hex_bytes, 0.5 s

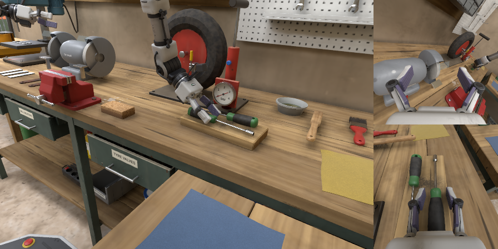R 89 297 677, 66 57 -49, -60 0 -80, 47. L -585 72 1139, 94 20 26, 32 -39 -86, 96. Camera 1201, 2 44 90, 100 -4 0

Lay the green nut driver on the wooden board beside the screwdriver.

9088056C280080080081A800800800800800800000
